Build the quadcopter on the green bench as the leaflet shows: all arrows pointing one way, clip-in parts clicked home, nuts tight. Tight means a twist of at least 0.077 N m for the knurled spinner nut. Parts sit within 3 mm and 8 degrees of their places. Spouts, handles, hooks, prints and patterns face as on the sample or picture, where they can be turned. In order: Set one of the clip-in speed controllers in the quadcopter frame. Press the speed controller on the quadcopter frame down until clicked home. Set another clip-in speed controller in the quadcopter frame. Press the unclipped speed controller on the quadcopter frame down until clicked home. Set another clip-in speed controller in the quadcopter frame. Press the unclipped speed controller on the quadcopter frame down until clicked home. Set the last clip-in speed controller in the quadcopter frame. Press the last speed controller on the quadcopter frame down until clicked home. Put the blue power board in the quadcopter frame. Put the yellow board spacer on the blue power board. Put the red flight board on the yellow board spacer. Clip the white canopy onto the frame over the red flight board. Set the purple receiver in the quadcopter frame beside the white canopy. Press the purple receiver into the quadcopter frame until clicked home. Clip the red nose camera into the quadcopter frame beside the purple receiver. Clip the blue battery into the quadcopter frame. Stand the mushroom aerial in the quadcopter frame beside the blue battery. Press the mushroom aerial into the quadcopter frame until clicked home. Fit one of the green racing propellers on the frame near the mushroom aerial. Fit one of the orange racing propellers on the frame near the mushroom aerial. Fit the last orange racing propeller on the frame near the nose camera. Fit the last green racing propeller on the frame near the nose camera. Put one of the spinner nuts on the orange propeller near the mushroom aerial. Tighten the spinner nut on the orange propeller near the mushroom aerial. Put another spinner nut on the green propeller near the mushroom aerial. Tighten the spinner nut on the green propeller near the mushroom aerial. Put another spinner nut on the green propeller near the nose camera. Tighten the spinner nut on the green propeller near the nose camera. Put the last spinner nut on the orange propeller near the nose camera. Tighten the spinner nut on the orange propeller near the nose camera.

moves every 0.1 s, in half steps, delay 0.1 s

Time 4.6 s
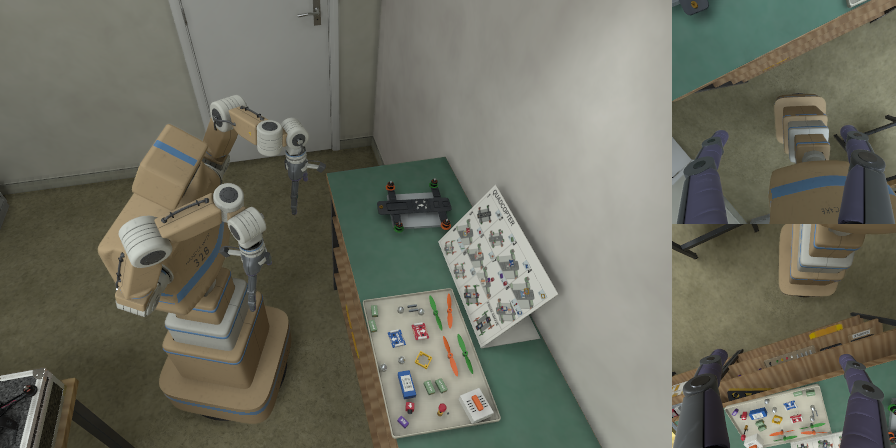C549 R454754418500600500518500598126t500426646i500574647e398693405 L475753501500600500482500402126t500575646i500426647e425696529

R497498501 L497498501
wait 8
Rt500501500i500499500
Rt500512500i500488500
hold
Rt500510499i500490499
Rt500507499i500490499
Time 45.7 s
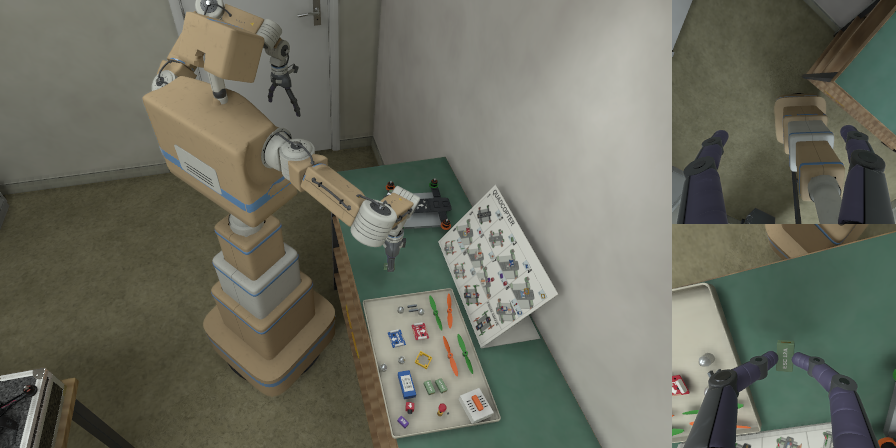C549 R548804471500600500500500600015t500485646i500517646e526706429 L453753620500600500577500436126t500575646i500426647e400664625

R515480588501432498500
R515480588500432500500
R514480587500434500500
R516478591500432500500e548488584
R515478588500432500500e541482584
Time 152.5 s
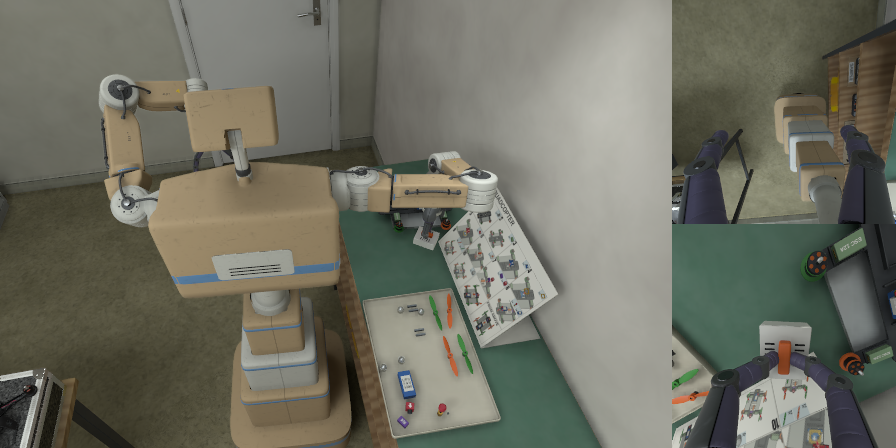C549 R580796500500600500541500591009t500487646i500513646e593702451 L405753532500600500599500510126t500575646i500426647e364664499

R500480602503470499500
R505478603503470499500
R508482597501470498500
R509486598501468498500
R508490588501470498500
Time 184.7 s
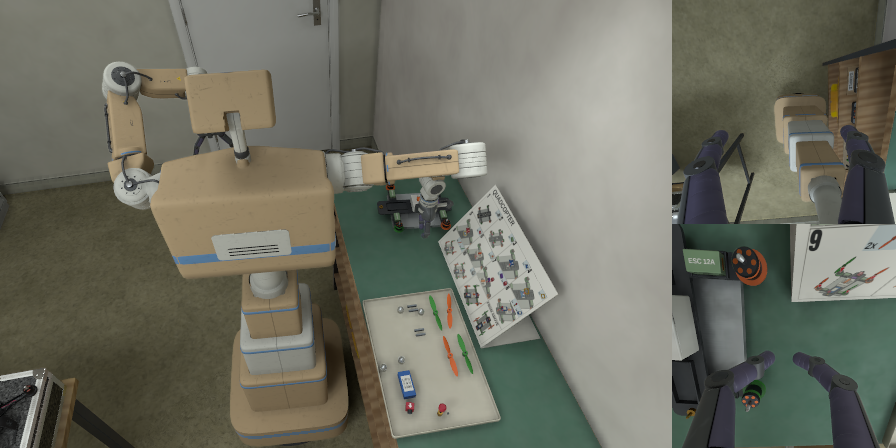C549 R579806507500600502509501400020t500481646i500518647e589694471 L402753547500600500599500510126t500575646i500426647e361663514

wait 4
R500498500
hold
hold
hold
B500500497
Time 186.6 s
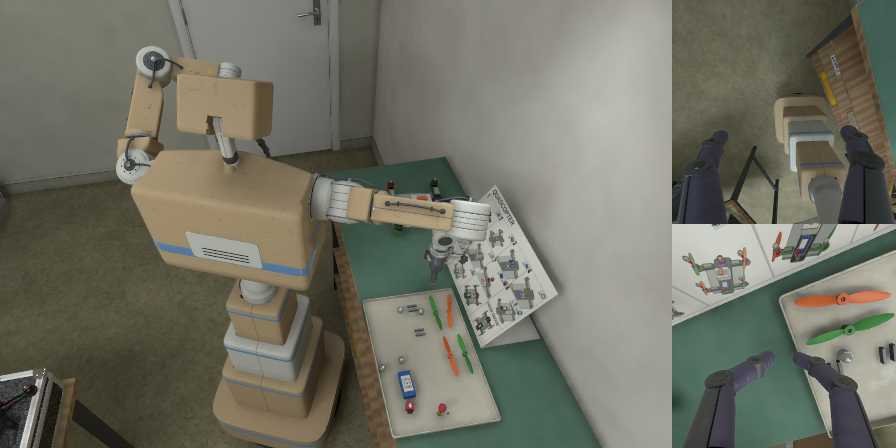C549 R580806453501600501473501404020t500481646i500518647e579694419 L428753553500600500597500475126t500575646i500426647e377663535

B495509443
B496507455
B497504469
B498502484
hold
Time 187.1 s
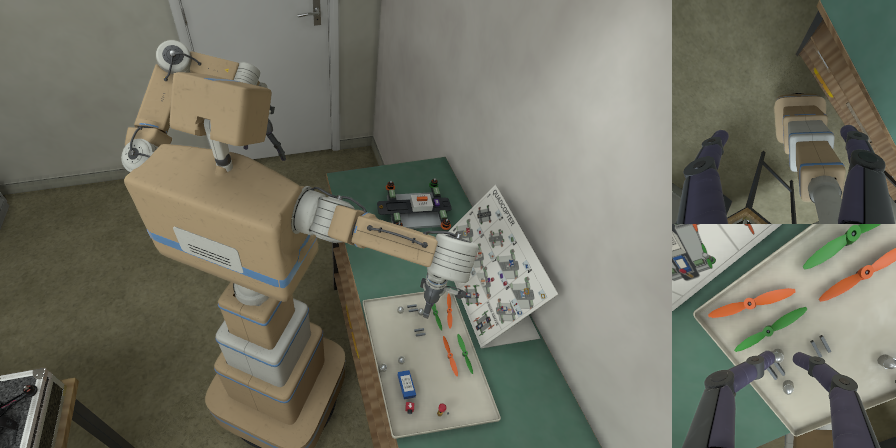C549 R575806428501600501458502409020t500481646i500518647e566694393 L441753552500600500591500459126t500575646i500426647e390663544

hold
hold
hold
hold
R493498484500504500500t500495500i500505500
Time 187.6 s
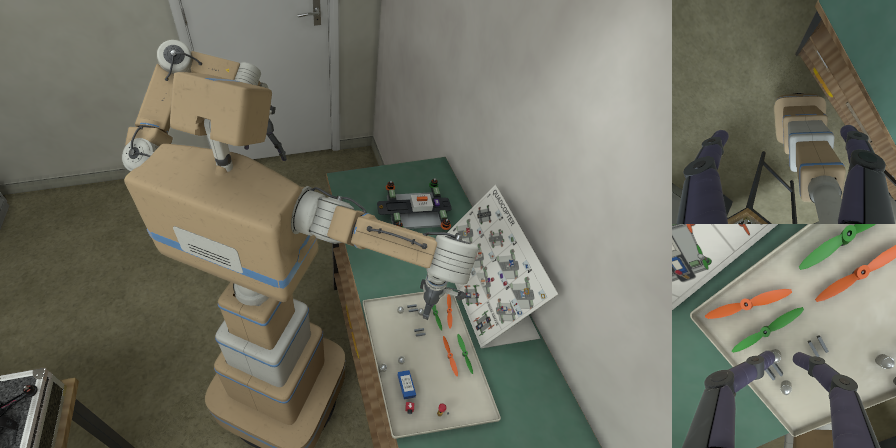C549 R575806428501600501458501409020t500481646i500518647e566694392 L442753552500600500591500459126t500575646i500426647e390663544

R488498470499510502500
R484498449499522502500
R479500429499536502500
R471500411500546500500
R467500399500550500500
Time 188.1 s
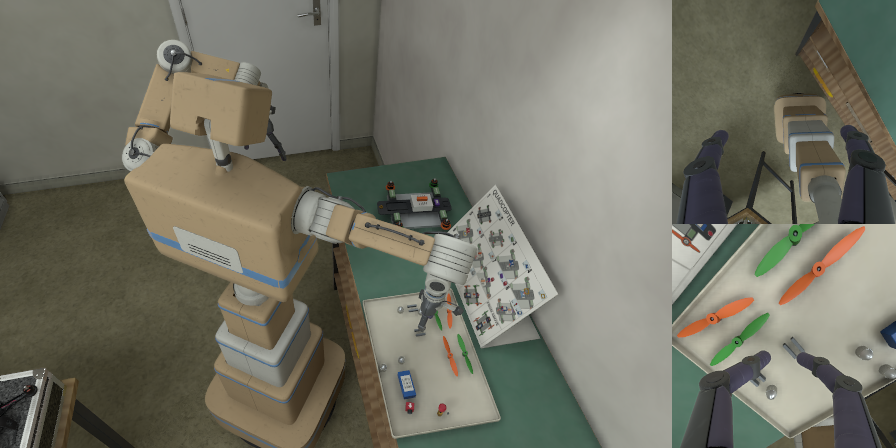C549 R571807416500600500441500420030t500476646i500523647e563690389 L442753552500600500591500459126t500575646i500426647e390663544

R465500394500550500500e470470468
R466498392500552500500
R468498393500552500500
R466496392500552500500
R465496394500550500500
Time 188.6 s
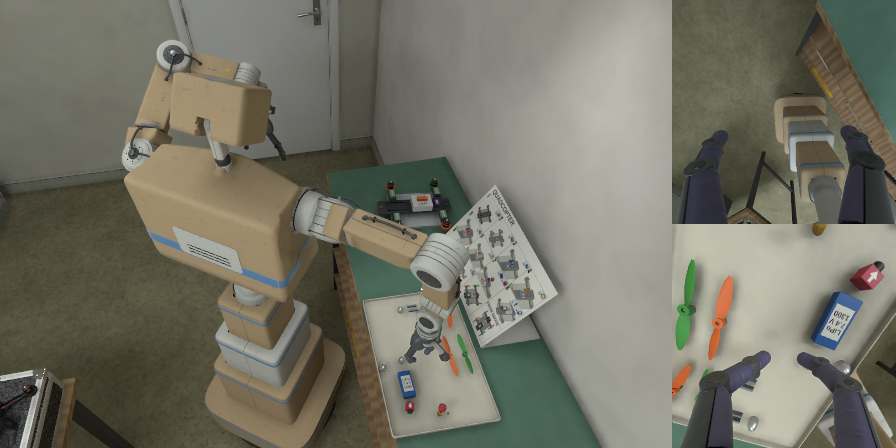C549 R563807388500600500411500455030t500476646i500523647e556682381 L441753552500600500591500459126t500575646i500426647e390663544

R468496397500550500500e468498467
R470496406500552500500
R472496418500550500500
R478500436498542499500
R484506449498534499500e472516472
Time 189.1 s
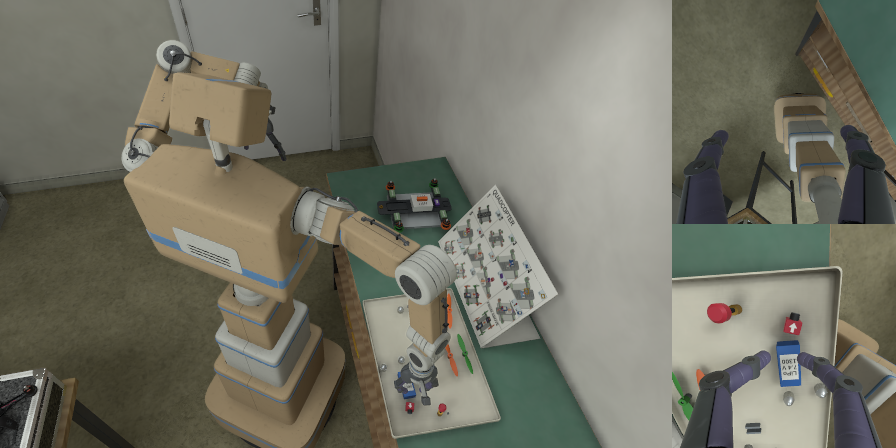C549 R556807364500600501400500499030t500476646i500523647e547681373 L441753552500600500591500459126t500575646i500426647e390663544

R492510467500520500500e465518468
R492510482500508500500e461518468
R493506491e474516478
Re491506492
R497498501499500502500
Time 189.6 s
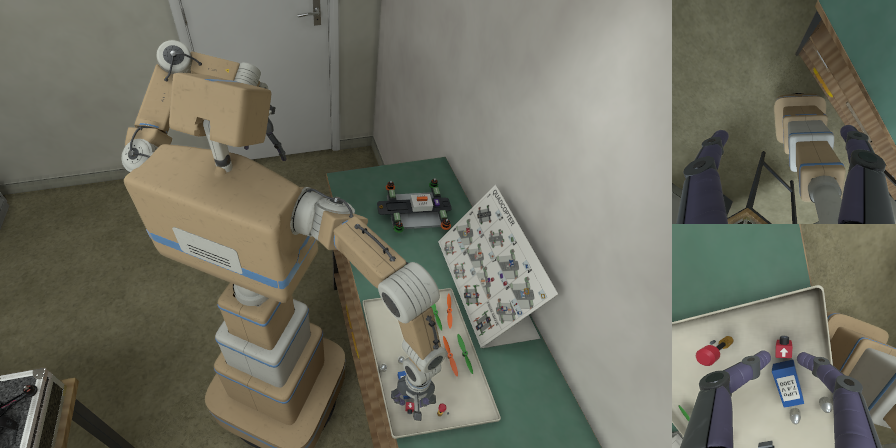C549 R554809358501600500401501512030t500476646i500523647e539685366 L441753552500600500591500459126t500575646i500426647e390663544

R499498502
hold
hold
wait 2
R497498498
hold
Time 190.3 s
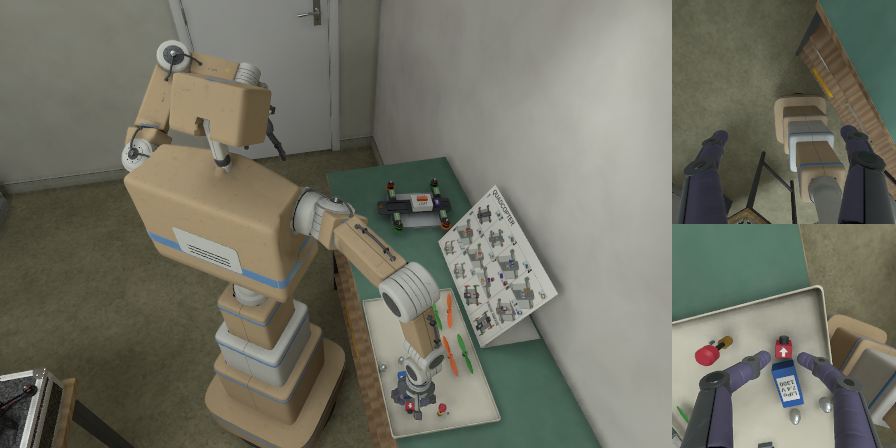C549 R554810358500600500401500512030t500476646i500523647e539685366 L442753552500600500591500459126t500575646i500426647e390663544

hold
hold
R498504499e491510492
R498512499e481520484
R498518499e481530482
R497518501e476528481
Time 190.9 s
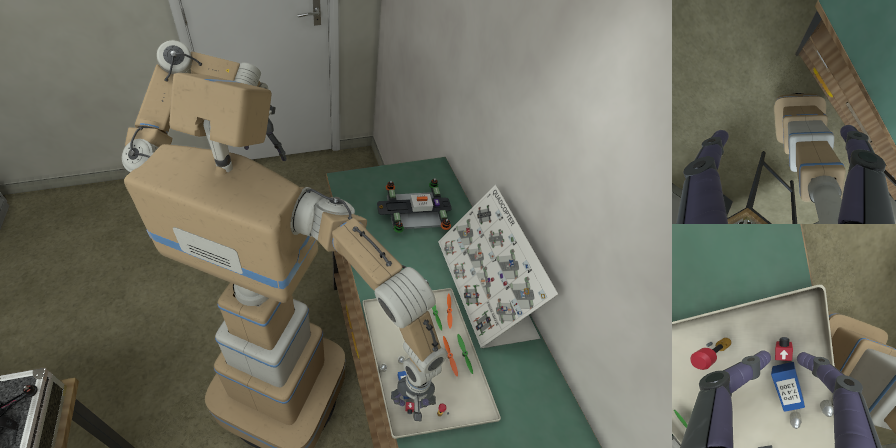C549 R554812358500600500401500512030t500476646i500523647e537687364 L442753552500600500591500459126t500575646i500426647e390664544

R497516501e480524486
R497510501t500505500i500494500e492520493
hold
Rt500505500i500494500
Rt500505500i500494500
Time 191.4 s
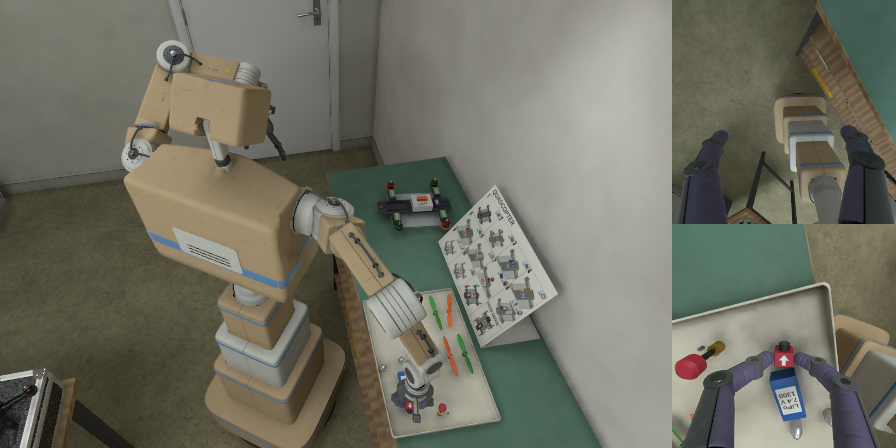C549 R554815358500600500401500512021t500481646i500518647e533692361 L442753552500600500591500459126t500575646i500426647e390663544

Rt500502500i500497499
Rt500505498i500491496
Rt500509496i500485493
R498496499t500511495i500483493
R498482499t500512496
R497466501t500511496
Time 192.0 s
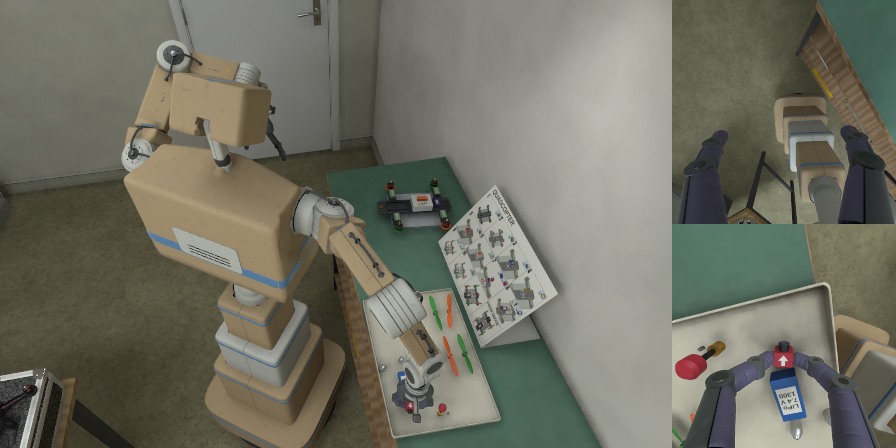C549 R554815358500600500401500512017t500482646i500516646e533692361 L442753552500600500591500459126t500575646i500426647e390663544

R492454509
R489450519
R484460530
R484476539
R486488536
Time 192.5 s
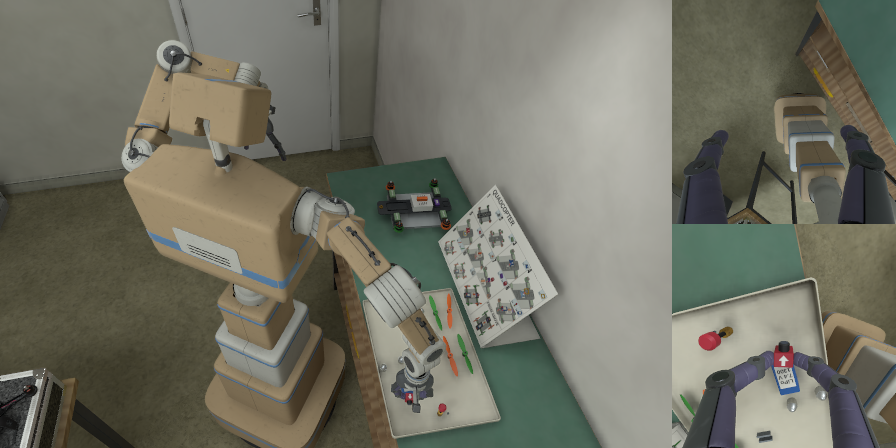C549 R553805362500600500401500512017t500482646i500516646e532682362 L441753552500600500591500459126t500575646i500426647e390663544

R489494523
R494496510
hold
hold
hold
B502499507
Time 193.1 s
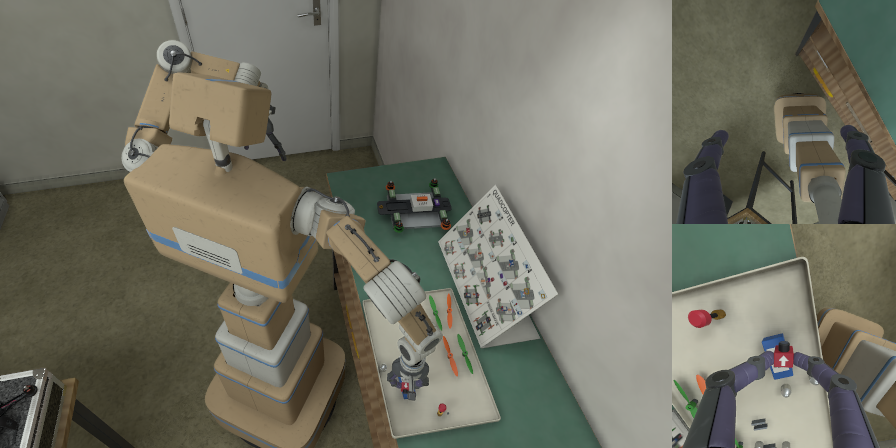C549 R551804367500600500401500512017t500482646i500516646e532681363 L442753552500600500591500459126t500575646i500426647e390663544

B506498521
B511498536
B515497549
B519496560
B521496569
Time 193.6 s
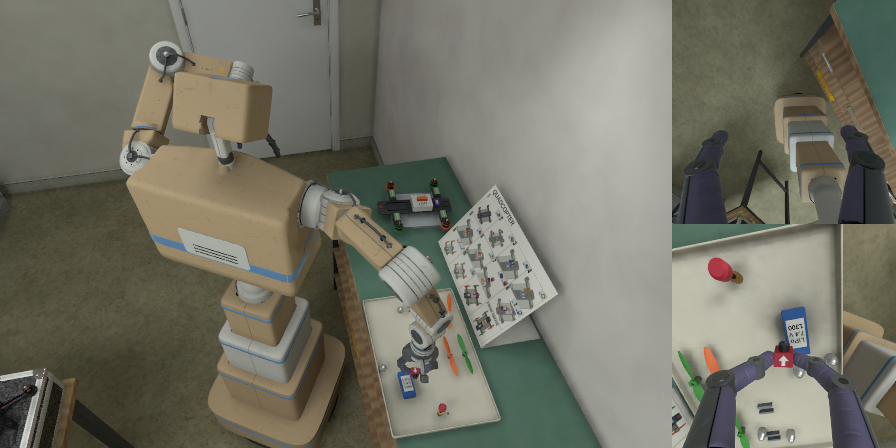C549 R560804382500600500400500503017t500482646i500516646e542681376 L434753555500600500595500468126t500575646i500426647e384663542

B523496575
B523496577
B523496574
B521496569
B518496560
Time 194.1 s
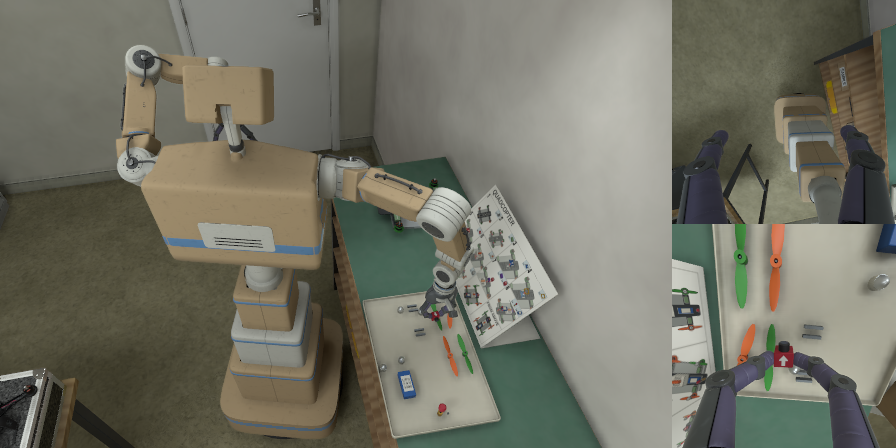C549 R580804427500600500403500476017t500482646i500516646e564681416 L413753562500600500600500494126t500575646i500426647e368663536

B515497549
B511498535
B506498521
hold
hold
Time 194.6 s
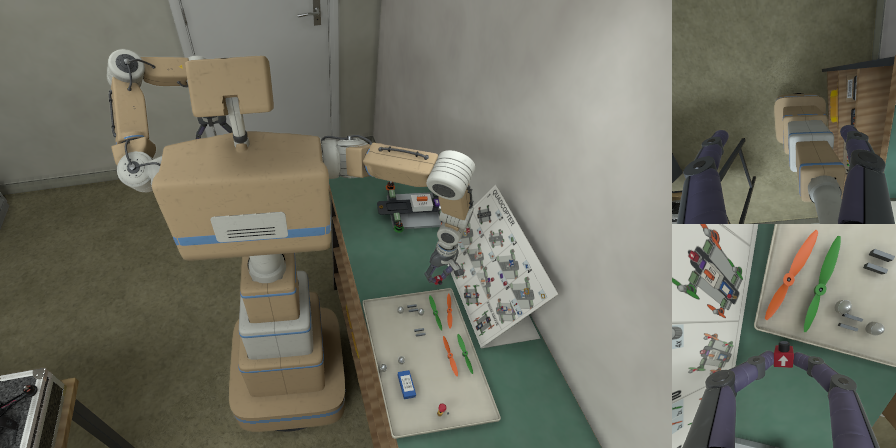C549 R586804456500600500408500461017t500482646i500516646e571681443 L399753563500600500600500510126t500575646i500426647e359663530

hold
hold
hold
R497496512500498500500
R495496527500494500500
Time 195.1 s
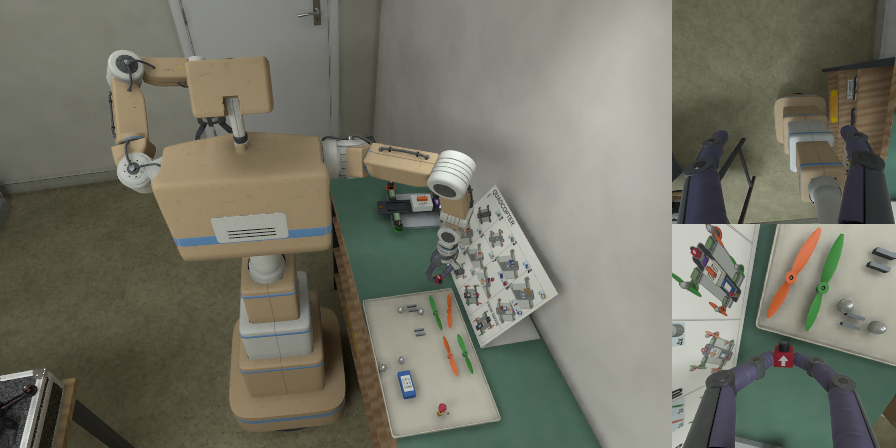C549 R586804456500600500408500461017t500482646i500516646e572681443 L399753563500600500600500510126t500575646i500426647e359663530

R490496548500486500500
R490496564501480498500
R488496583501472498500i500485495
R484494598500468500500e531512553
R481492603500464500500e530516559
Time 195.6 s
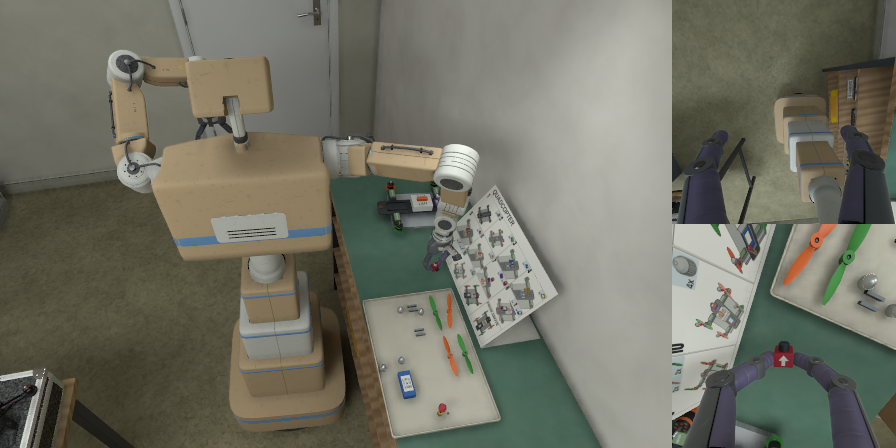C549 R584803471500600500414500448017t500482646i500516646e576681451 L400753563500600500600500510126t500575646i500426647e359663530

R485490605500462500500e529518561
R485490605500462500500e527522560
R486488603502462501500
R490486603502462501500
R500484602500464500500
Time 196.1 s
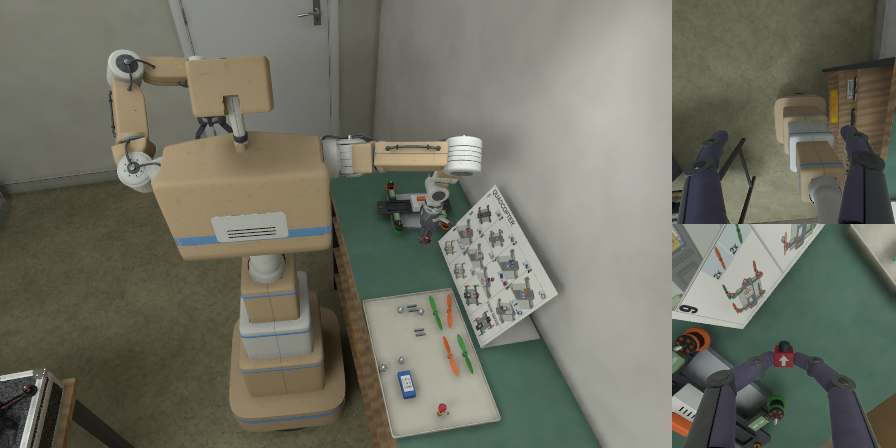C549 R580802499500600500437500423017t500483646i500516647e584686466 L400753563500600500600500510126t500575646i500426647e359663530

R518482599501464498500
R537482594501462498500
R553480587500462500500
R562480580500464500500
R568484577501462498500
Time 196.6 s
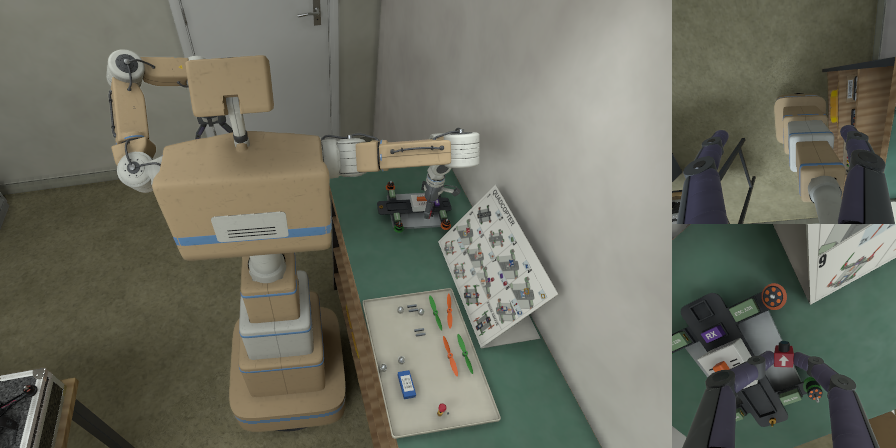C549 R587798524499600500466500406017t500483646i500516647e587694482 L400753563500600500600500510126t500575646i500426647e359663530

R566494574501462498500
R556506563501466498500
R549518555501468498500
R537526540502474497500
R523528523500482496500
